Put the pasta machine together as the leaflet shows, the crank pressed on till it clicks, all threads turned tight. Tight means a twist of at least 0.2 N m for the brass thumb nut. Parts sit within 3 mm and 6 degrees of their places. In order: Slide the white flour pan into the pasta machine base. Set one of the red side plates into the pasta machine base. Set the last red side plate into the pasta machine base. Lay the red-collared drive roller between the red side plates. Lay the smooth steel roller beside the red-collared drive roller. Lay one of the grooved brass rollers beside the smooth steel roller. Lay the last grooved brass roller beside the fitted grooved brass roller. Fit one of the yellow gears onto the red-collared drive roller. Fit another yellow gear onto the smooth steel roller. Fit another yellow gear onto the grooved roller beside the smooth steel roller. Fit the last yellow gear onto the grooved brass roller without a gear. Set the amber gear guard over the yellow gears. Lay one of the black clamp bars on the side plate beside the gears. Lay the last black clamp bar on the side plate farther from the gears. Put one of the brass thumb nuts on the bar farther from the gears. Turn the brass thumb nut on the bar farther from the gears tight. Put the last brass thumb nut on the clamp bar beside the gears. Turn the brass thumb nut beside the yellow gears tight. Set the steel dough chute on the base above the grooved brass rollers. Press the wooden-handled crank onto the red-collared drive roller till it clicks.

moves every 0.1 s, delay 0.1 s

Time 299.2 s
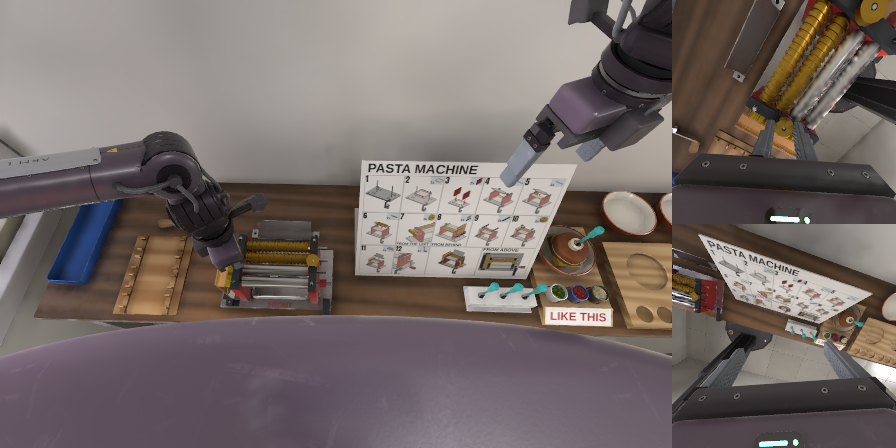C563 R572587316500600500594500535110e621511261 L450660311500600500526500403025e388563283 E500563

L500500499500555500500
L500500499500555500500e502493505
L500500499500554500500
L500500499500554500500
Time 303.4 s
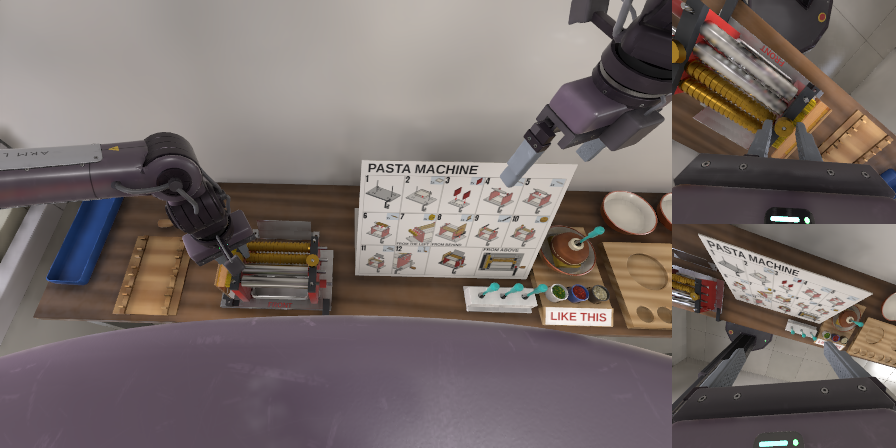C563 R572587316500600500594500535110e621511260 L450660311500600500427500432032e389560284 E500563

L500499499500446500500
L500499499500445500500e500504499
L499500499500445500468
L500500499500446500500
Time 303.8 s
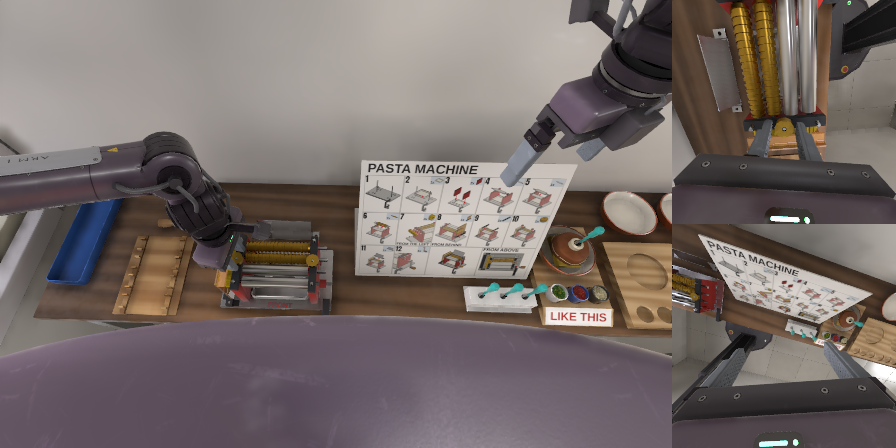C563 R572587316500600500594500535110e621510260 L450660311500600500501500400032e388562283 E500563

L500499498500453500500
L500499499500492500500e501499502
L500500499500533500500
L500500499500551500500
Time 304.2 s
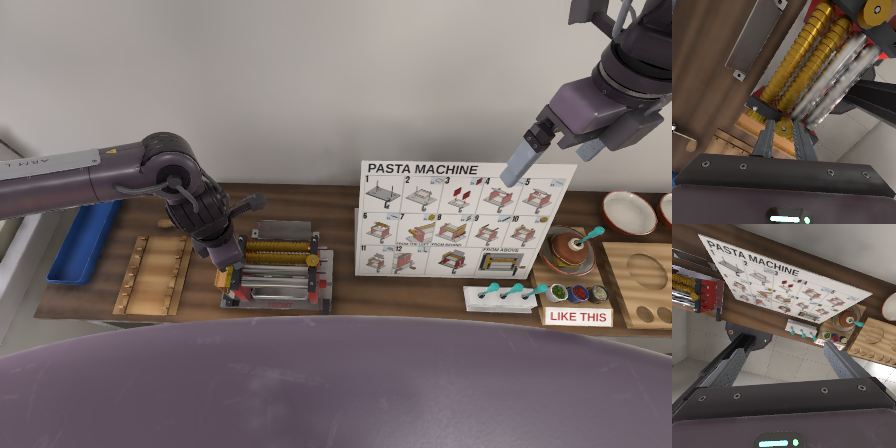C563 R572587316500600500594500535110e621511260 L450660311500600500535500406024e388563283 E500563

L500500499500555500500
L500500499500555500500e502493505
L500500499500555500500
L500500499500555500500
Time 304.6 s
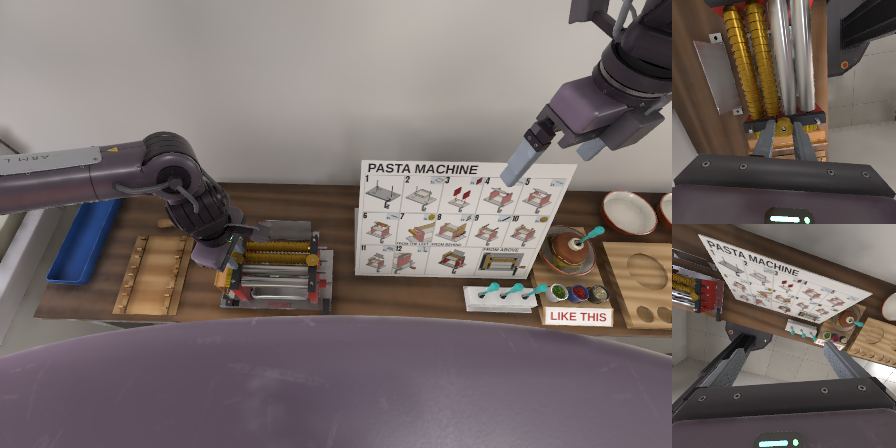C563 R572587316500600500594500535110e621510260 L450660311500600500455500411024e389560284 E500563

L500500499500555500500
L500500499500555500500e502492505
L500500499500554500500
L500500499500554500500
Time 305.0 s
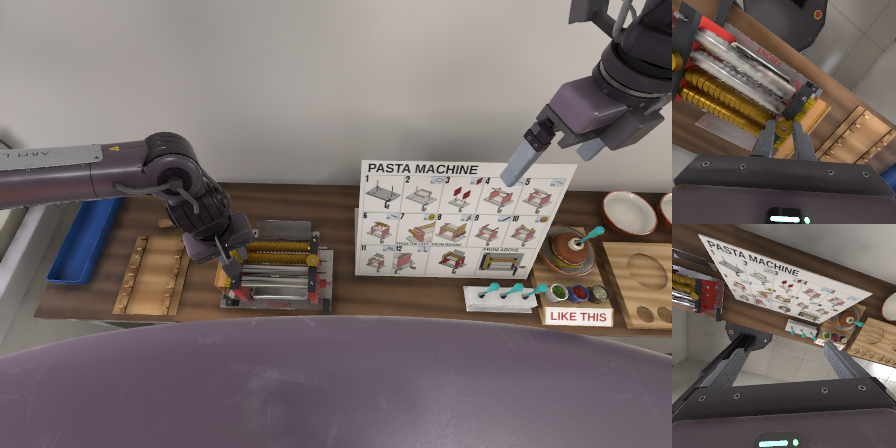C563 R572587316500600500594500535110e621510260 L450660311500600500403500475024e389557286 E500563

L500500499500555500500
L500500499500555500500e504491506
L500500499500555500500
L500500499500555500500
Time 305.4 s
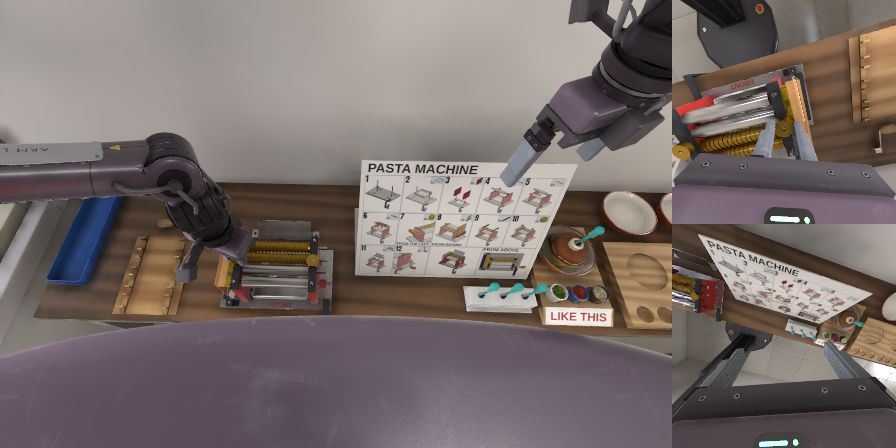C563 R572587316500600500594500535110e621510260 L450660311500600500416500555024e390554287 E500563

L500500499500554500500
L500500499500555500500
L500500499500555500500e505491506
L500500499500555500500
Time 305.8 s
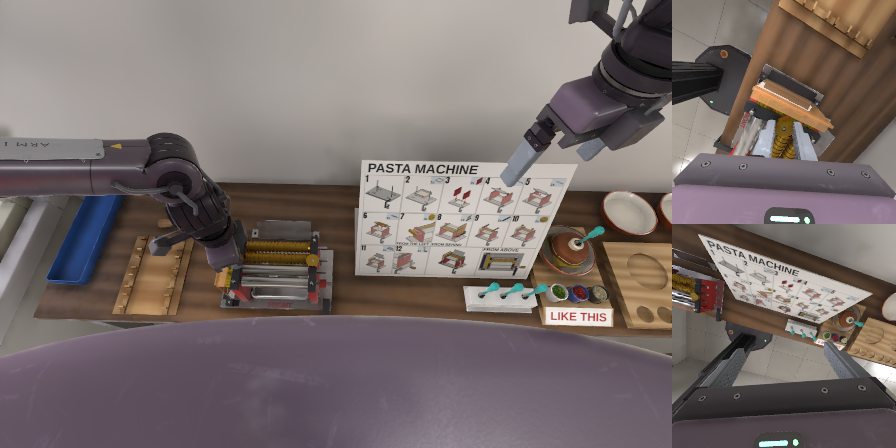C563 R572587316500600500594500535110e621511260 L450660311500600500485500599024e391551289 E500563

L500500499500554501510
L500500499500554501508
L500500499500551500500
L500500499500532500500
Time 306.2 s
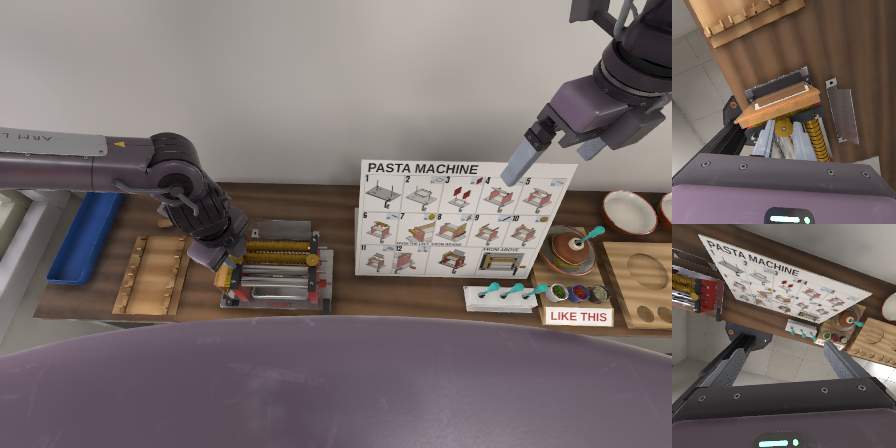C563 R572587316500600500594500535110e621510260 L450660311499600500562500578024e393548291 E500563

L500499499500511500500
hold
hold
hold
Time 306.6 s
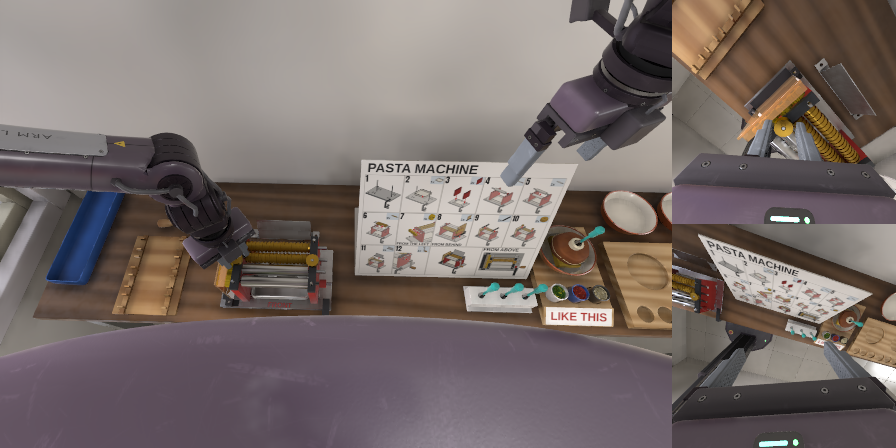C563 R572587316500600500594500535110e621510260 L450660311500600500576500565032e393547291 E500563

hold
L500500499500477500500e500502502
L500500499500454500500
L499500499500447500500
L499500499500447500500
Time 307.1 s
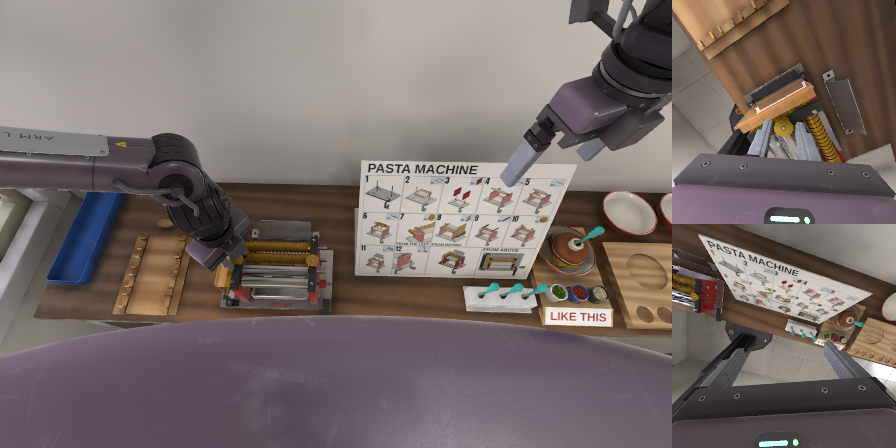C563 R572587316500600500594500535110e621511260 L450660311499600500540500592032e392550290 E500563

L500499499500447500500e497506498
L500499499501446500500
L500499499501446500500
L500500499500446500500
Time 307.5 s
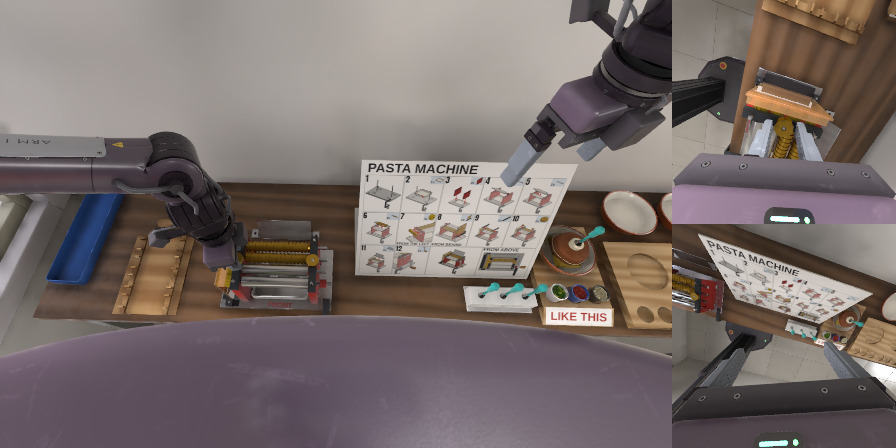C563 R572587316500600500594500535110e621510260 L450660311500600500460500592032e390553288 E500563

L499500499500447500500e499506498
L500500499501446500500
L500500499501446500500
L500499499500447500500
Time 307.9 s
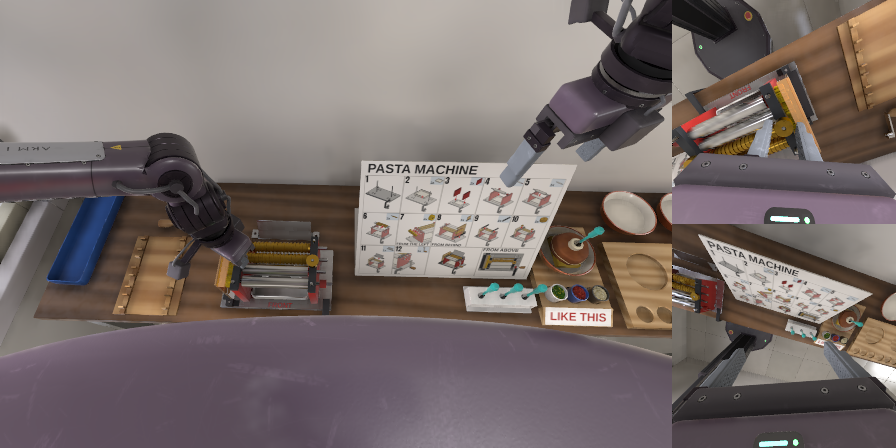C563 R572587316500600500594500535110e621511260 L450660311500600500406499533032e389557286 E500563

L500499499500447500500e500506499
L500500499500446500500
L500499499500446500500
L499499499500447500500e501505499
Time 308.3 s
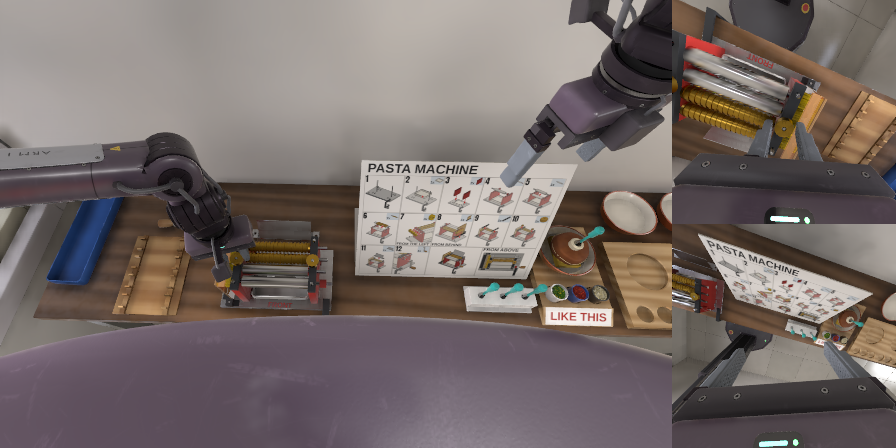C563 R572587316500600500594500535110e621510260 L450660311500600500412500453032e389559285 E500563

L499500499501447500500
L500500498501446500500
L500499499500446500500e501504500
L500499499500447500500
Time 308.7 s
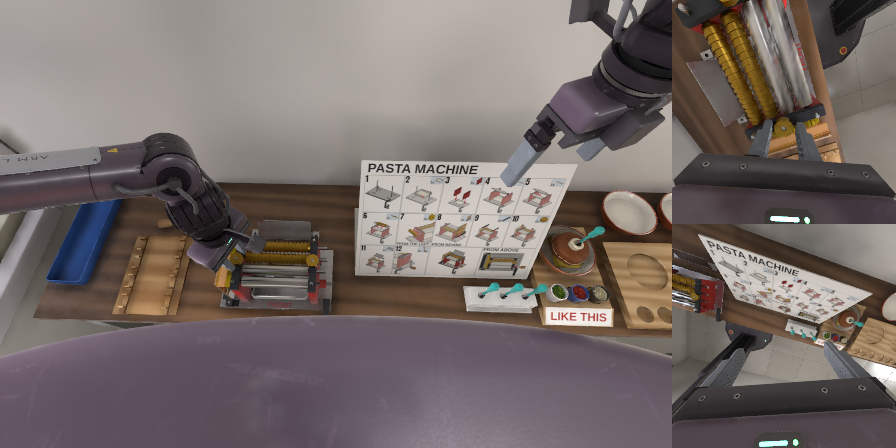C563 R572587316500600500594500535110e621510260 L450660310500600500474500403032e388561283 E500563

L500500499500447500500
L500500499500446500500
L500499499500446500500
L500499498500447500500e500503499
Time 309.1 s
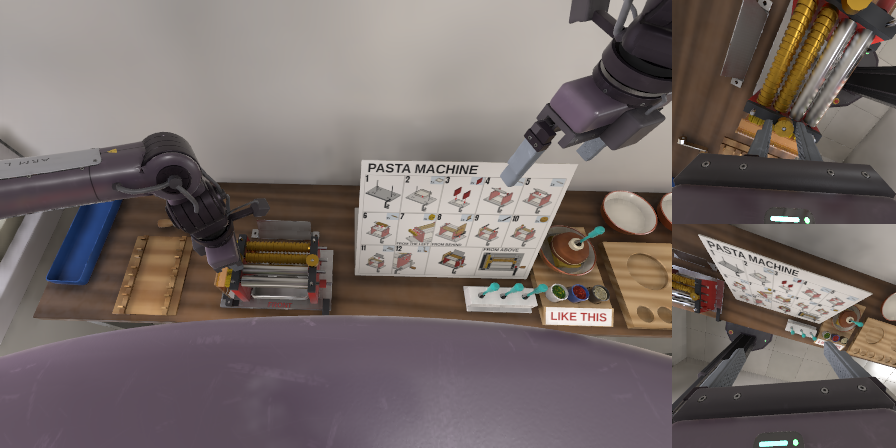C563 R572587316500600500594500535110e621510260 L450660311500600500553500415032e388564282 E500563

L500500499501446500500
L500500499500446500468
L500500499500446500500
L499499499500454500500e501502500
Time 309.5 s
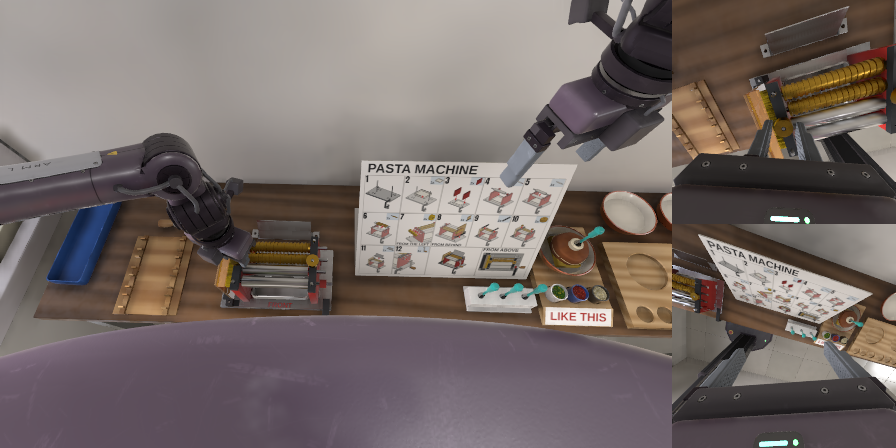C563 R572587316500600500594500535110e621511260 L450660311500600500598500481032e388567281 E500563

L500499499500493500500
L500500499500533500500
L500500499500551500500
L500500499500555500500
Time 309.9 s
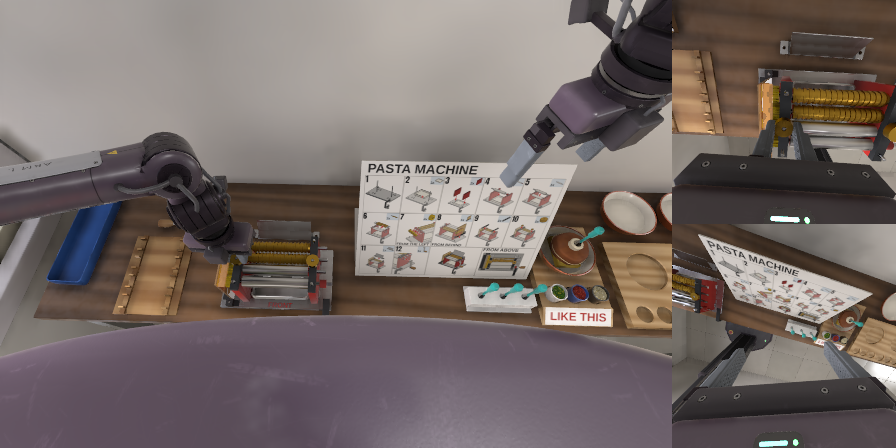C563 R572587316500600500594500535110e621511260 L450660311499600500597501475024e388566281 E500563

L500500499500555500500e501493505
L500500499500555500500
L500500499500555500500
L500500499500555500500
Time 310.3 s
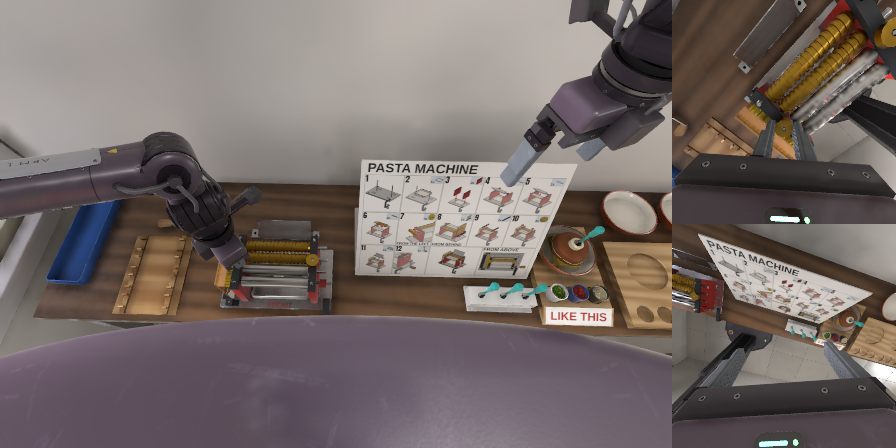C563 R572587316500600500594500535110e620510260 L450660311500600500545501411024e388563283 E500563

L500500499500555500500e502494504
L500500499499554500500
L500500499499554500500
L500500499500553500500
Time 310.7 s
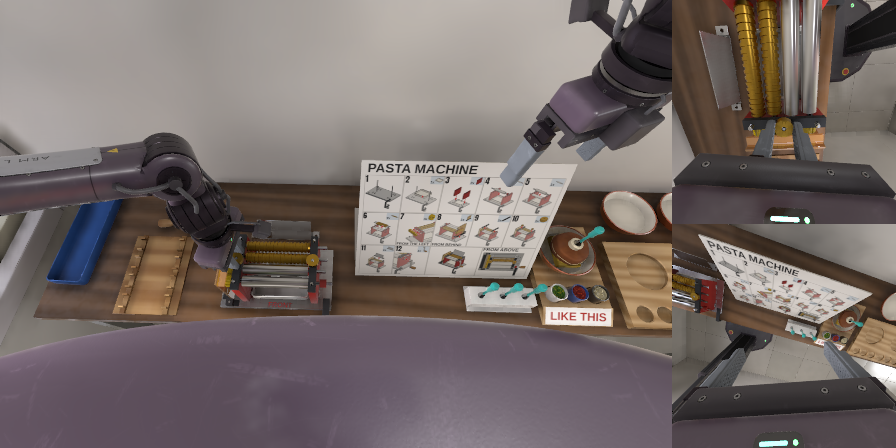C563 R572587316500600500594500535110e621510261 L450660311500600500464500407024e388561284 E500563

L500500499500543500500e503494505
L500500499500533500500
L500500499500528500500
L500500499500528500500
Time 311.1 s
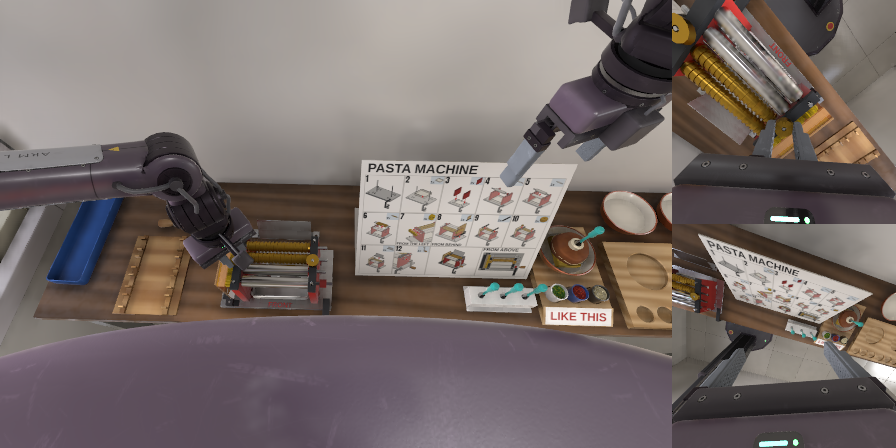C563 R572587316500600500594500535110e621510260 L450660311500600500417500444024e389559285 E500563

L500500499500527500500
L500500499500527500500
L500500499500528500500
L500500499500528500500e503496504
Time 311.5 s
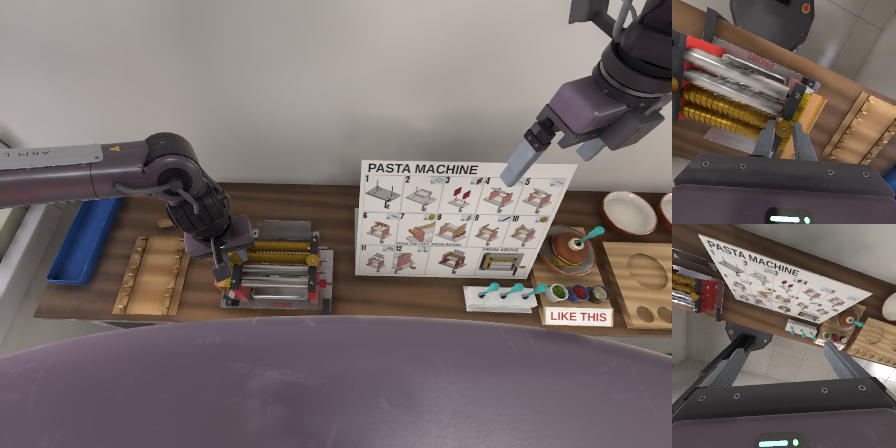C563 R572587316500600500594500535110e621510260 L450660311500600500403500477024e389558285 E500563

L500500500500528500500
L500500500500528500500
L500500499500528500500
L500500498500529500500
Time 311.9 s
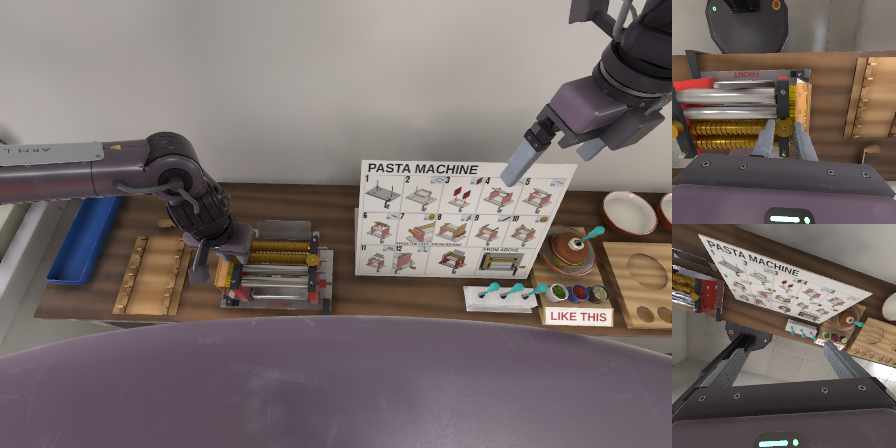C563 R572587316500600500594500535110e621510260 L450660311500600500403500523026e390556286 E500563

L500500499500529500500e503493505
L500500499500528500500
L500499499500528500500
L500499498500526500500
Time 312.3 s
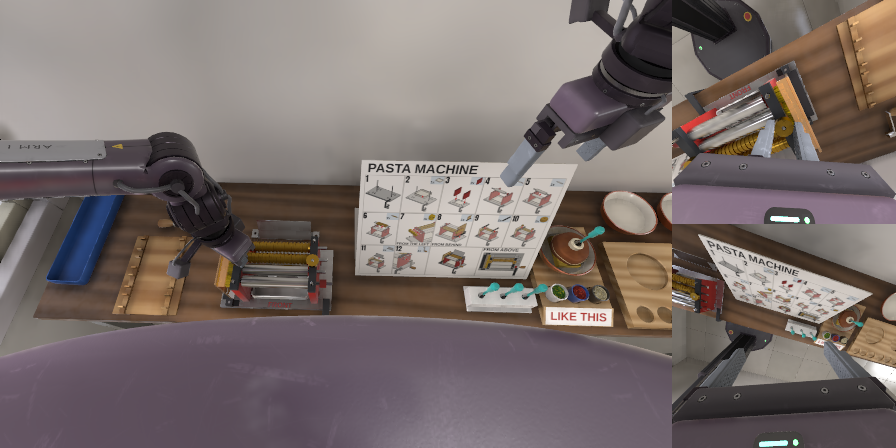C563 R572587316500600500594500535110e621510260 L450660311499600500421499562025e391554288 E500563

L500499499500516500500
hold
hold
L500499499500517499500
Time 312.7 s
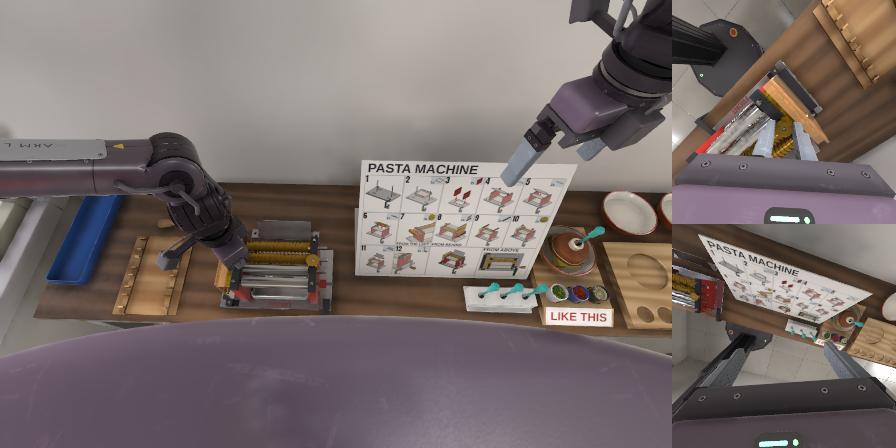C563 R572587316500600500594500535110e621510260 L450660310499600500434500575024e391554288 E500563

L500499499500531499500
L500500499500523500500
L499500499500509500500
hold
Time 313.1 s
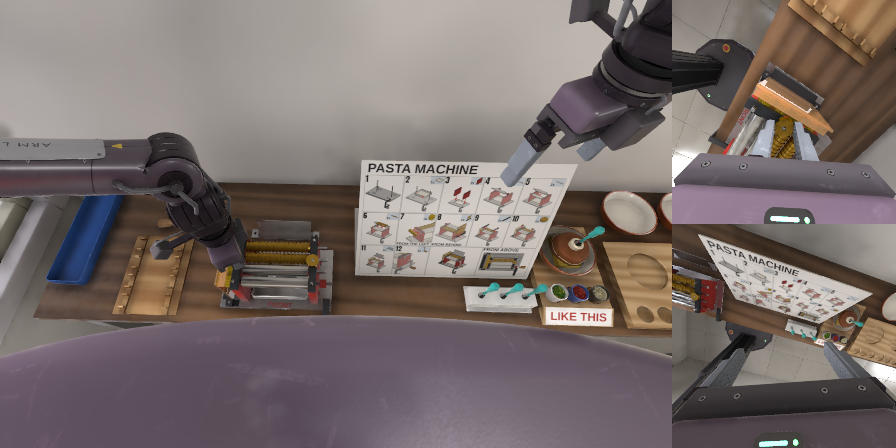C563 R572587316500600500594500535110e621510260 L450660311500600500457500590026e391553288 E500563

hold
hold
hold
L499500499500517501500
L499500499500531501500
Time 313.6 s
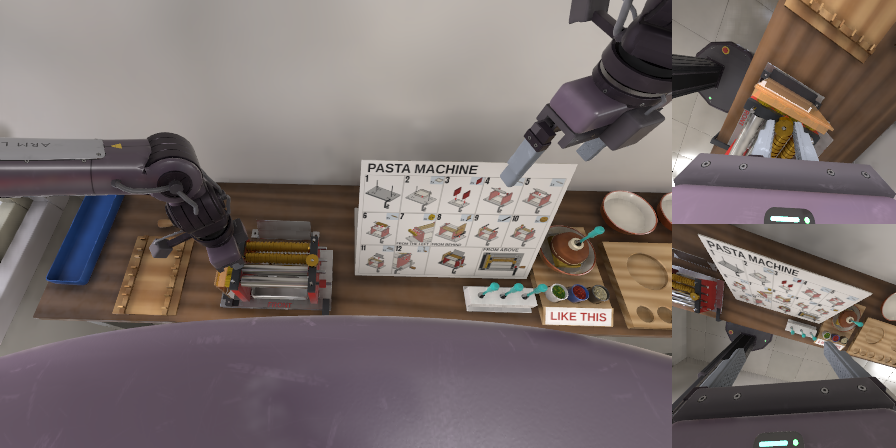C563 R572587316500600500594500535110e620510260 L450660311499600500468500595026e391553288 E500563

L500499499500523500500
hold
hold
hold
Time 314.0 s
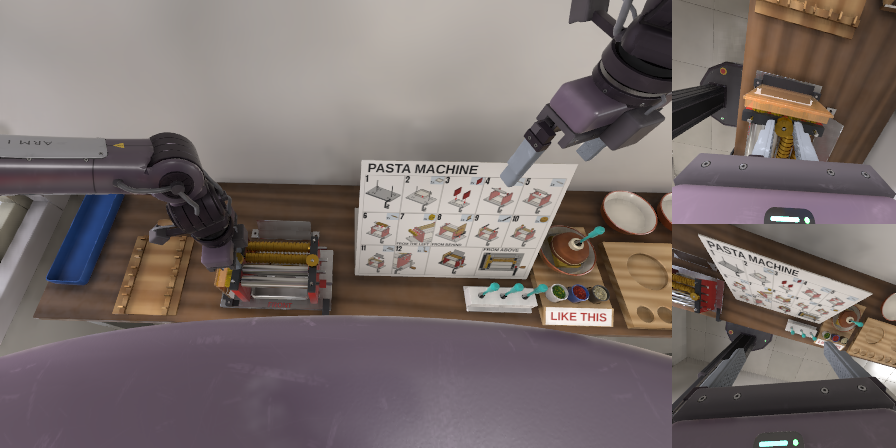C563 R572587316500600500594500535110e621510260 L450660310499600500488500599025e391552289 E500563

L500499499501500500510
L500499499501500500509
L500499499500500500500
hold
L500500499
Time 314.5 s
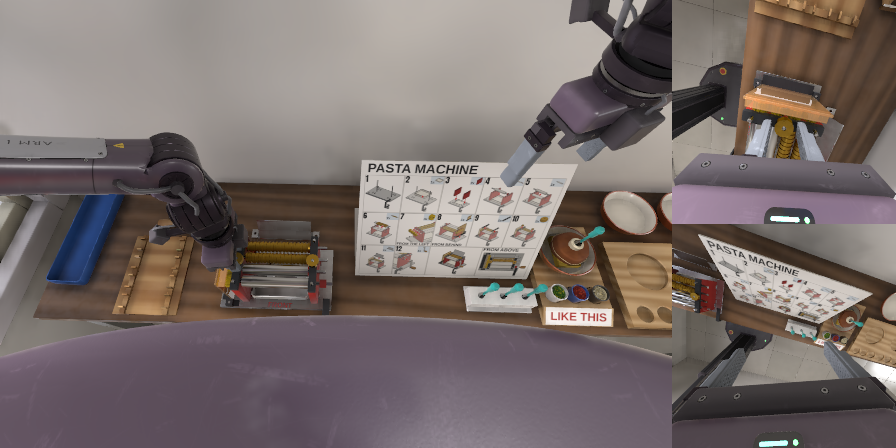C563 R572587316500600500594500535110e621510260 L450660311499600500488500599034e391552289 E500563

hold
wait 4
L500490499
L500481500500499500508
L501482502500495500500e499490501
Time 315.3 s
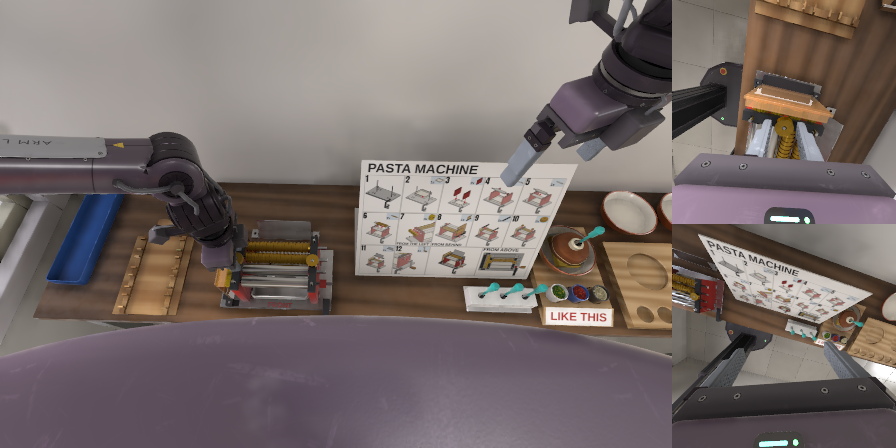C563 R572587316500600500594500535110e621510260 L450657311499600500488500599034e390550288 E500563

L503488504500491500500e503493504
L504493506499487500500
L505497507499484500500
L506499508499482501500
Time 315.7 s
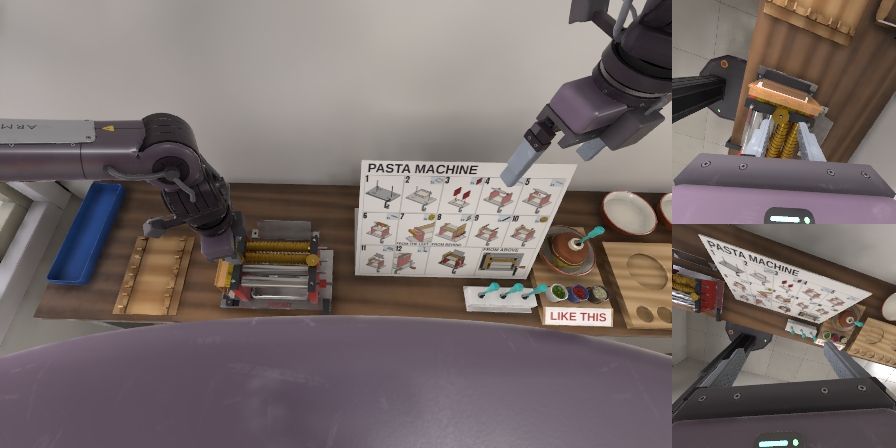C563 R572587316500600500594500535110e621511260 L452653313499600499472501596042e392549290 E500563

L506499508499482501500
L506499509499482501500
L505499508499483501500
L505499508499483500500
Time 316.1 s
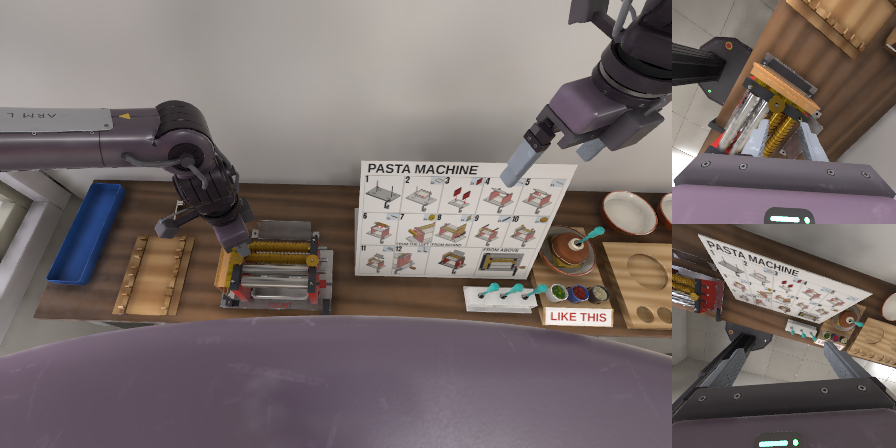C563 R572587316500600500594500535110e621511260 L454653317498600497447502585042e396550293 E500563

L505500509499482500500
L506500509499482501500
L506499508499483501500
L506499508499483500500
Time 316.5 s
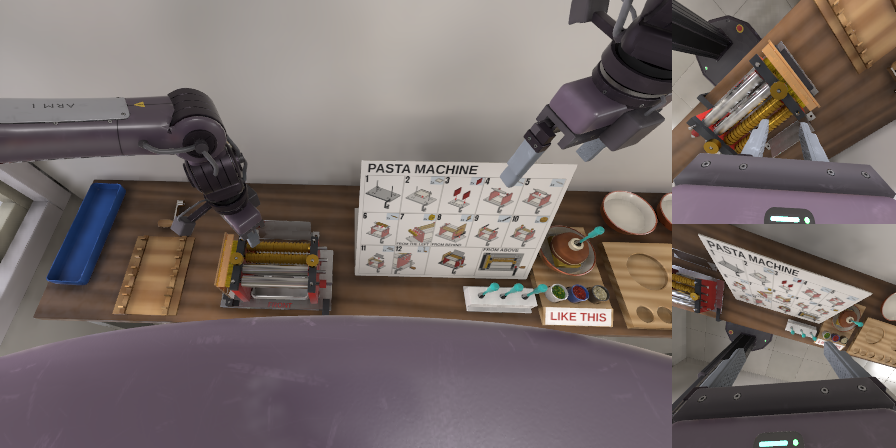C563 R572587316500600500594500535110e621511260 L457653322499600495426502567042e399552296 E500563

L505499509499482500500
L505500509499482501500e509500507
L506500508499483501500
L506499509499483502500
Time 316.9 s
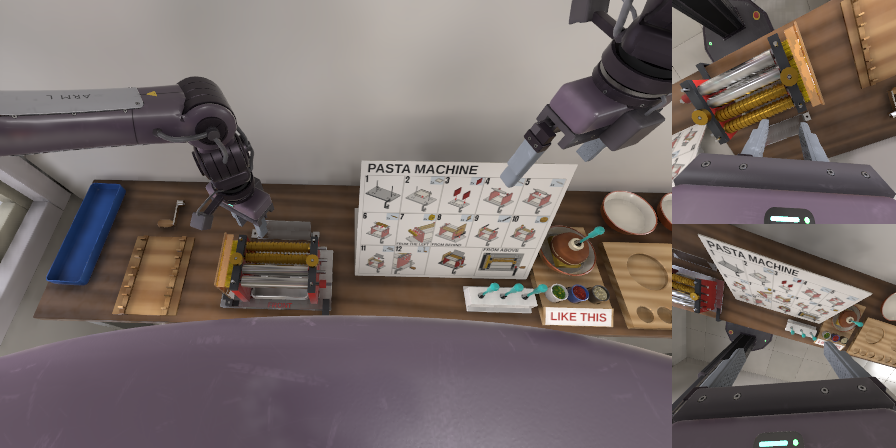C563 R572587316500600500594500535110e621510260 L459652326500600493410503544042e402552298 E500563

L505499509499483502500
L505499508499483502500
L505499508499483502500
L505499508500483502500e513498508
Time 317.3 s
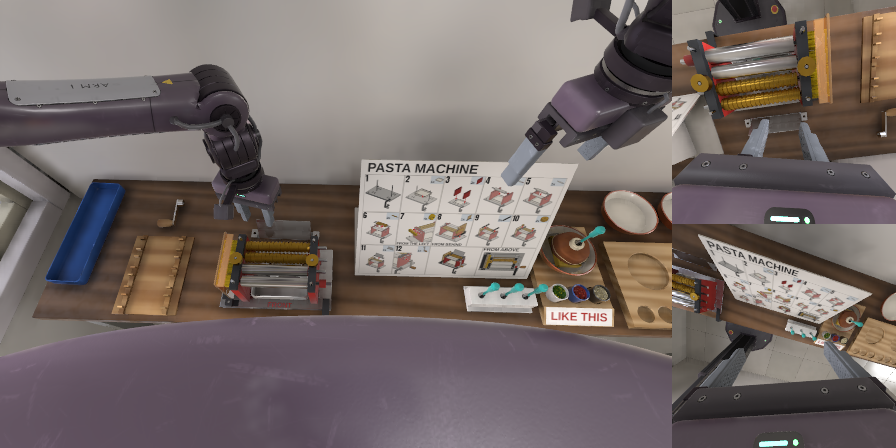C563 R572586316500600500594500535110e620510260 L462652330499600490402501519042e406554301 E500563

L505500508500482502500e513494508
L505500508499482502500e515493509
L505500508499483502500e514493507
L505499509500483501500e512497507
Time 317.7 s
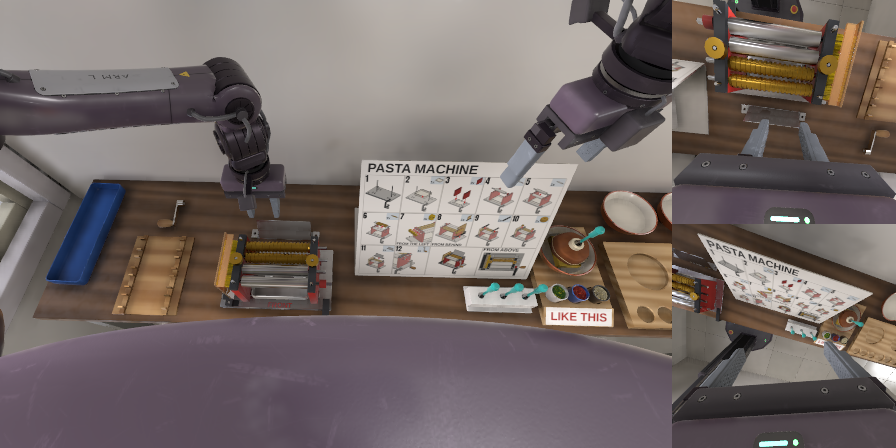C563 R572587316500600500594500535110e620510260 L465653335498599489400497491042e412551304 E500563

L504501507499483502500
L504502506499482502500
L504502505499482502500
L503503505499483502500e510501503
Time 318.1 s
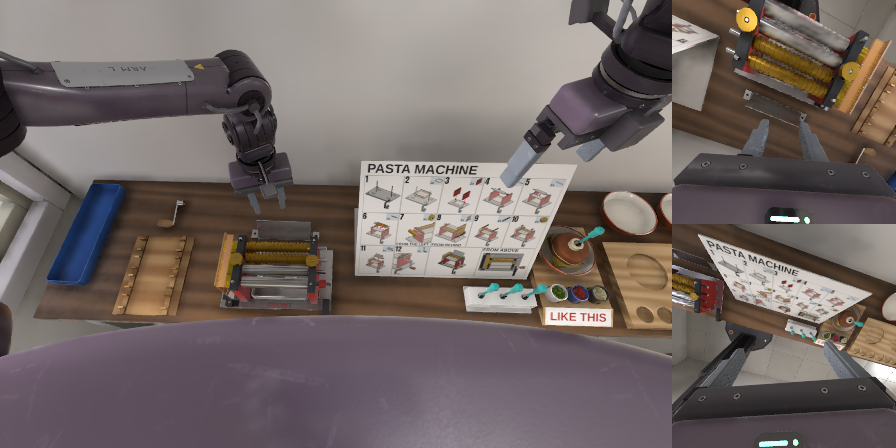C563 R572587316500600500594500535110e620511260 L467654338499599487407494465042e415553306 E500563

L503504504499483501500e511497505
L502505504499483502500
L502505503499483503500
L502506502499483503500
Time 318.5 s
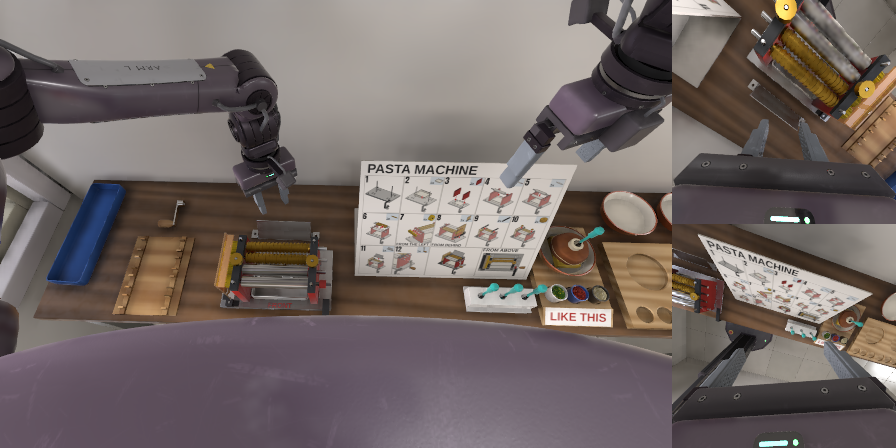C563 R572587315500600500594500535110e620511260 L468656341499599485420490441042e419554308 E500563

L500508501499483503500
L500509501499483503500
L500509500500483503500
L500509499500482503500e508505503
